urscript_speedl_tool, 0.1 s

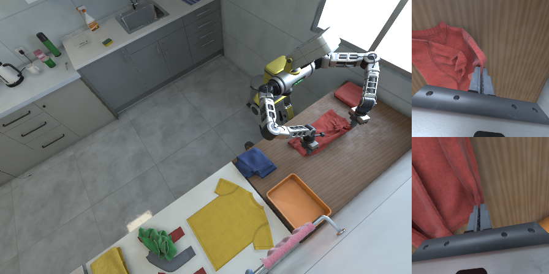R 524 1307 592, 19 94 -28, 40 -34 -85, 3. L 818 1236 740, 3 99 -10, 26 -11 -96, 4. Base. Camera 1345, -12 86 50, 99 14 0

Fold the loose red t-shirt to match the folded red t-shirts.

speedl(in_tool([0.007, 0.009, -0.001, 0.07, 0.01, 0.00]), a=5) # right
rq_move(255) # right
speedl(in_tool([0.023, 0.072, 0.037, 0.16, 0.03, -0.24]), a=5) # left
rq_move(241) # left
set_base([0.000, 0.000, 0.00])
